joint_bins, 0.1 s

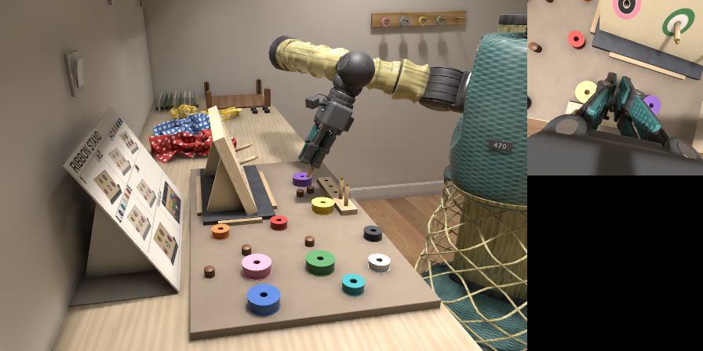R joints 115 60 76 124 -101 -95 101, 670 -316 917, 33 -28 -90, -64 -77 0, 8. Torso joints 457. Base. Camera 1474 235 1262, -70 -61 -37, -65 76 -2

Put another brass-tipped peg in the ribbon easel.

127 127 127 129 113 125 129 0 126 128 128 128
